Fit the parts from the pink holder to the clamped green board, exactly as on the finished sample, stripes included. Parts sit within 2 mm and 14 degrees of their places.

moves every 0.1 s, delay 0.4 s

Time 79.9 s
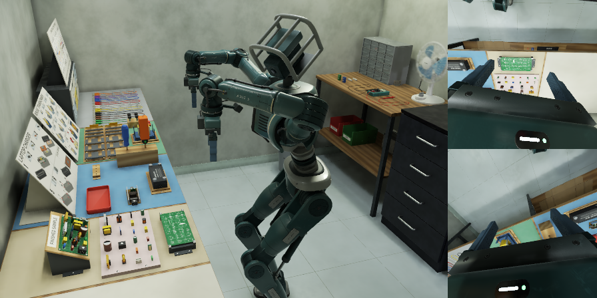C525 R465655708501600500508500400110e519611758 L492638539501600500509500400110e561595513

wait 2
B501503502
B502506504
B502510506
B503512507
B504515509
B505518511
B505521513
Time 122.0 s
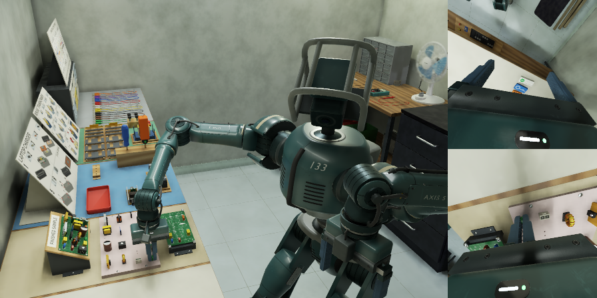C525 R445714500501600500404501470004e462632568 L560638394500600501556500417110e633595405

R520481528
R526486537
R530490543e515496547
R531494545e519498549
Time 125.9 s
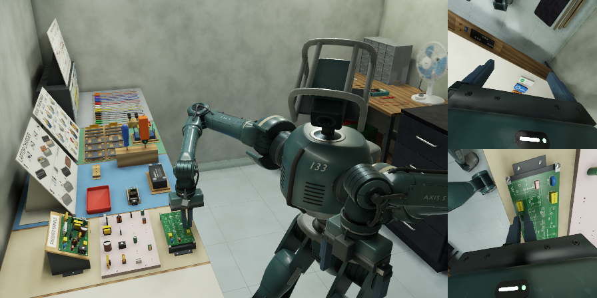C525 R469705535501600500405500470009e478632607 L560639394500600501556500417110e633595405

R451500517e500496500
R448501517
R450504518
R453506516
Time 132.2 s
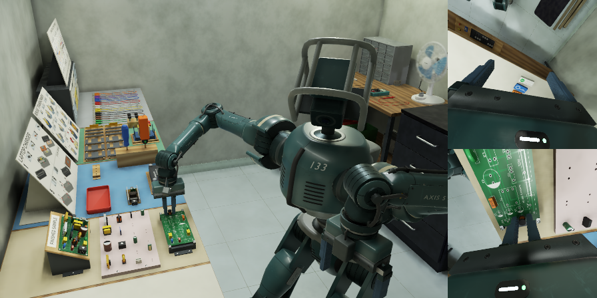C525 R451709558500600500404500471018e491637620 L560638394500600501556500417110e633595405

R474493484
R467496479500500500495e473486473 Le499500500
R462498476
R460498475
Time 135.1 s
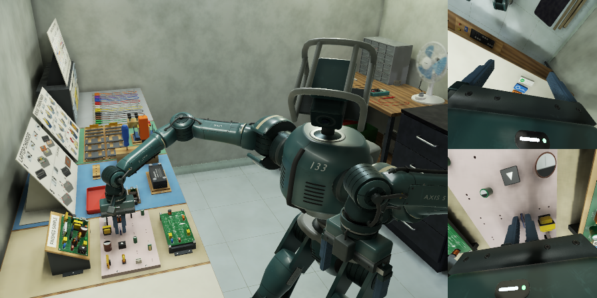C525 R411714534500600500404500471013e464633581 L560638394500600501556500417110e633595405

hold
R500494500
R501488500
R510481501
R522478503
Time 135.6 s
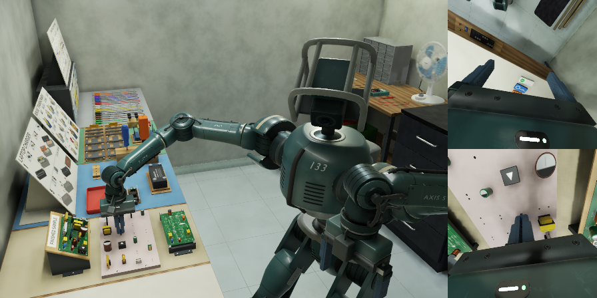C525 R412713533500600500404500471003e464633581 L560638394500600501556500417110e633595405

R537480506
R548486507
R555491508
R557494508
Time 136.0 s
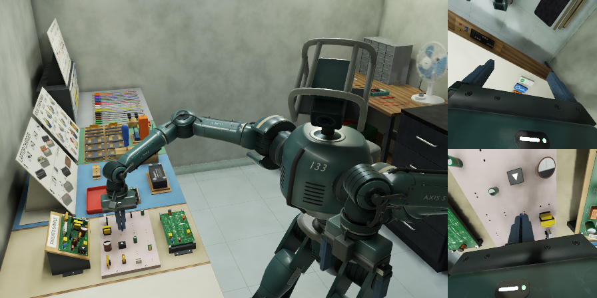C525 R416707534500600500404500470003e466630586 L560639394500600501556500417110e633595405

R556498508
R553501507
R543506506e512502516
R531510504e507502509
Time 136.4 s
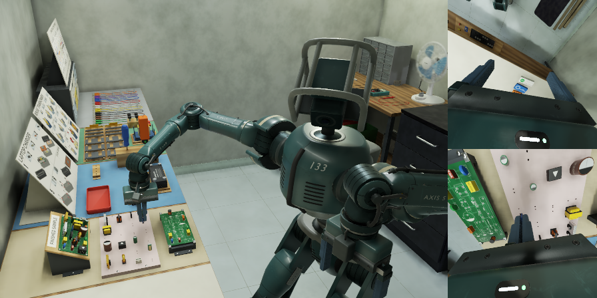C525 R437702536499600500404499470003e474629600 L560639394500600501556500417110e633595405

R516511502
R506510501
hold
R500502500
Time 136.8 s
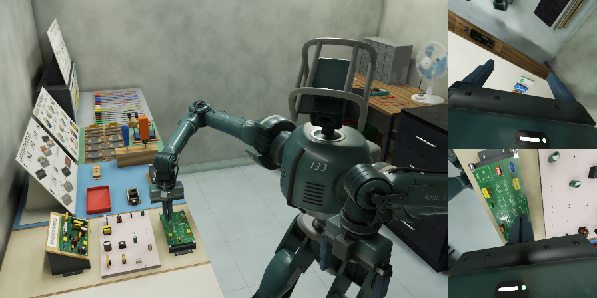C525 R455704539500600500404500471003e479631608 L560638394500600501556500417110e633595405

R500501500
hold
hold
hold
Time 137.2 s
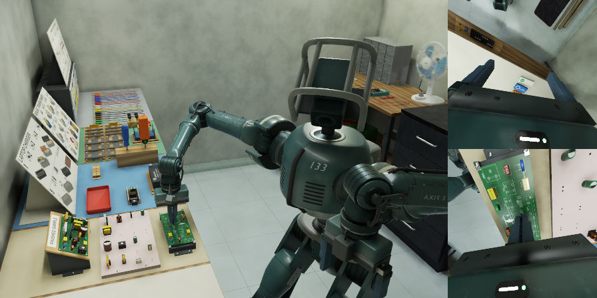C525 R457706539500600500404500471003e479631608 L560638394500600501556500417110e633595405

R500504500
R500507500
R500508500
R500506500
R500504500
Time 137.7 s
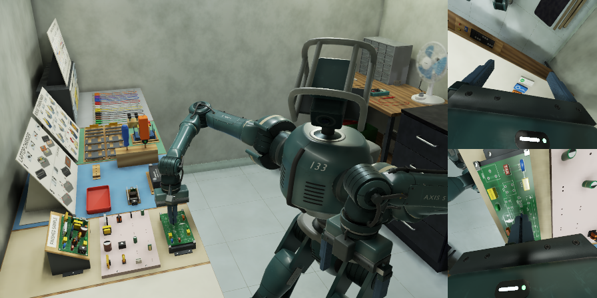C525 R457707539500600500404500471003e479632608 L560638394500600501556500417110e633595405

hold
hold
hold
R500501500
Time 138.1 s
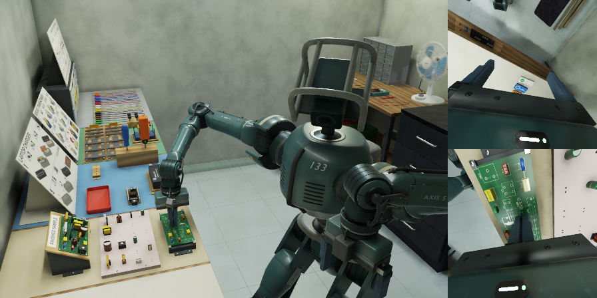C525 R457710539500600500404500471003e478632607 L560638394500600501556500417110e633595405

R500502500500500500510
R500502500500500500506
R500499500
R500490500
R499482499
R495482492
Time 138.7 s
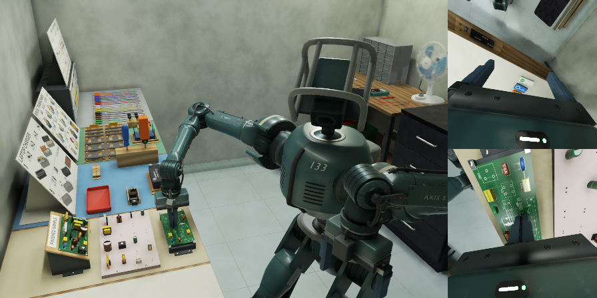C525 R457710539500600500404500471012e478632607 L560638394500600501556500417110e633595405

R490487482
R483493470
R477497461500500500514
R474501456e476489453
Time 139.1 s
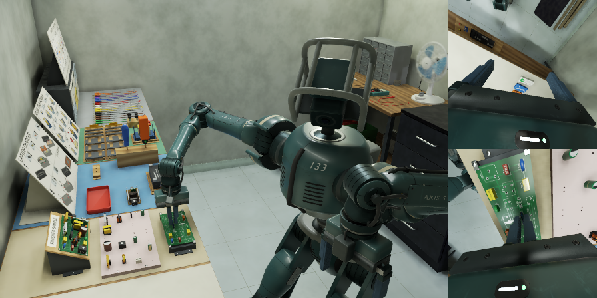C525 R456705539500600500404500471008e478631607 L560638394500600501556500417110e633595405

R475504456
R480507464
R486510475
R492510488
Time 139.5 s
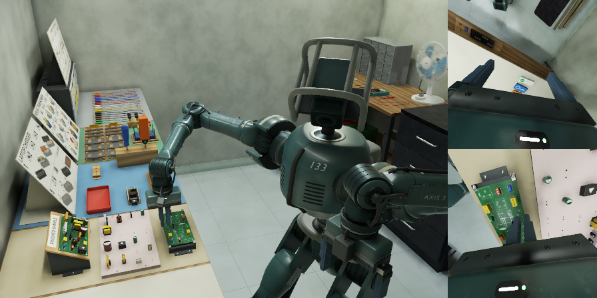C525 R449703525501600500404500471017e469627592 L560638394500600501556500417110e633595405

R497508496
R500505500500500500500
hold
R500501500
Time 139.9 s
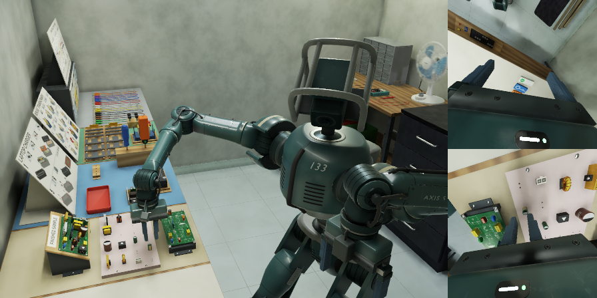C525 R441707512501600500404501471022e464628579 L560638394500600501556500417110e633595405

hold
hold
hold
R500507501
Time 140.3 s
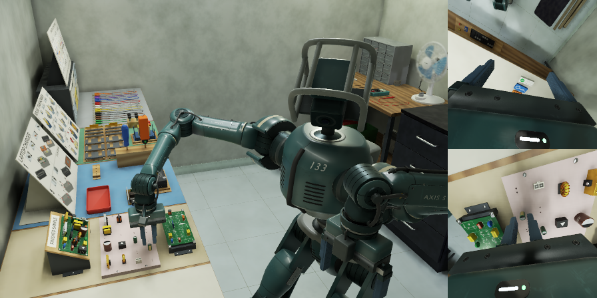C525 R441708512501600500404501471022e464628579 L560638394500600501556500417110e633595405

R500513501
R500514500
R499509499
R500504500
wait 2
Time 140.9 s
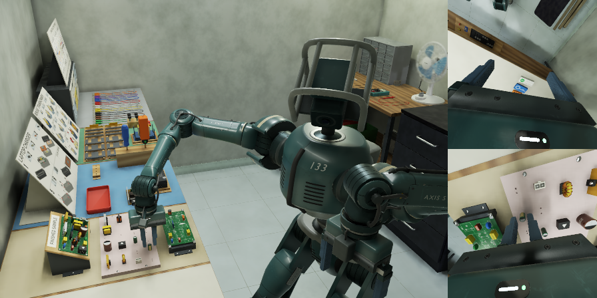C525 R441712512501600500404501471022e464630578 L560638394500600501556500417110e633595405

R499500500500500500485
hold
R500500500
hold
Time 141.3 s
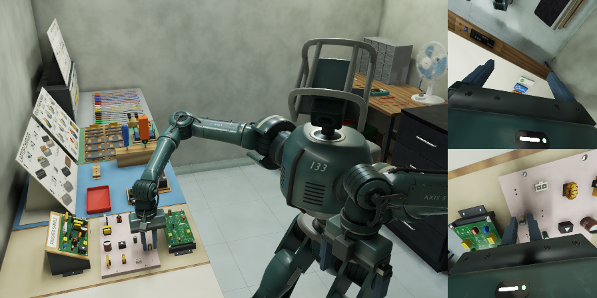C525 R441713512501600500404501471022e464630578 L560638394500600501556500417110e633595405

hold
hold
hold
hold
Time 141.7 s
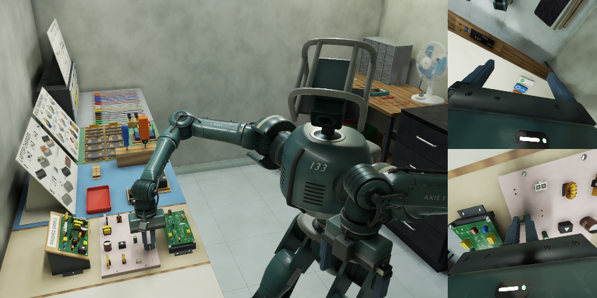C525 R441713512501600500404501471012e464630578 L560638394500600501556500417110e633595405

R500494500
R501488501500501500500
R502485504500509500500
R504486509500519500500
R508488515500531500500e506491517
R510489520500540500500
R511491523500546500500
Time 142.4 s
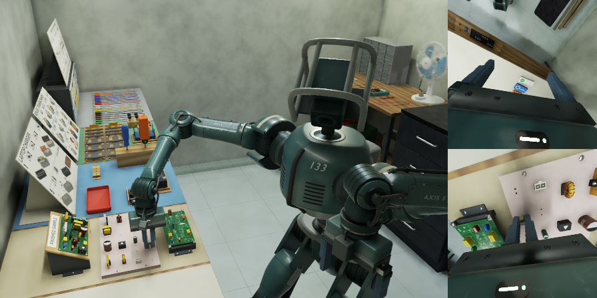C525 R441710512501600500404501472012e464629580 L560638394500600501556500417110e633595405

R512493524500549500500
R512494524500550500500
R512495524500550500500
R512496525500550499500e514502525
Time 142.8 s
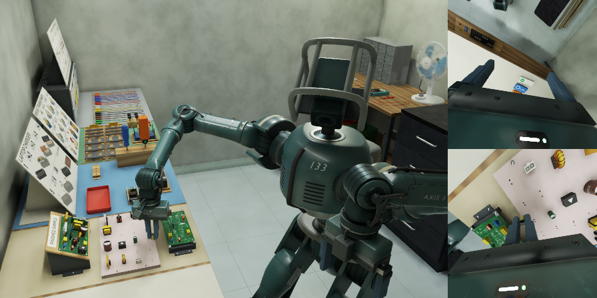C525 R445705520500600500404500528012e468627588 L560638394500600501556500417110e633595405

R512497524500551499500e514502523
R512497524500550500500e515506523
R512498524501550500500e516506523
R512499524500550500500
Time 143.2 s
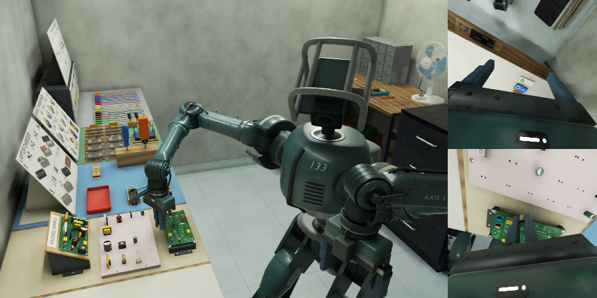C525 R449703529500600500438500579012e473628600 L560639394500600501556500417110e633595405

R512499524500550499500
R512500525500550499500
R512502525501550499500
R511504523501549500500
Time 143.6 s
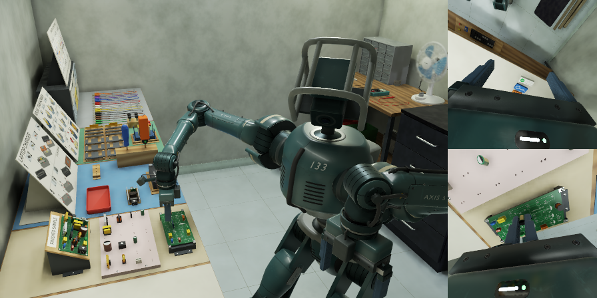C525 R454701539500600500506500600012e480630609 L560639394500600501556500417110e633595405

R511504521500545500500
R509506518500537500500
R506508513500527500500
R503508506500514500500
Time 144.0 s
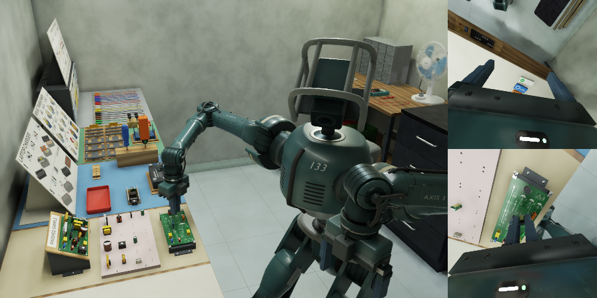C525 R460702550500600501576499565012e489636618 L560638394500600501556500417110e633595405

R501507502
R500505500
R500503500500500500500
hold
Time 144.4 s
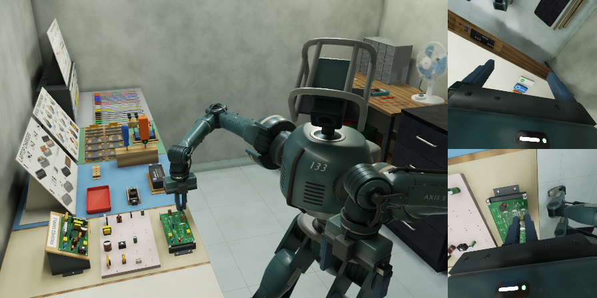C525 R463704556500600500595500531012e495638623 L560638394500600501556500417110e633595405

R500500500
hold
hold
R500503500
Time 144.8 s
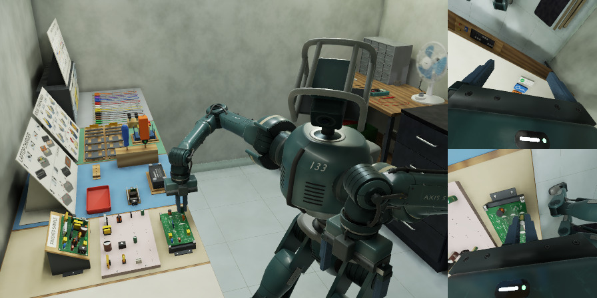C525 R463706556500600500596500529012e495638623 L560638394500600501556500417110e633595405

R500507500
R500508500
R500506500
R500503500
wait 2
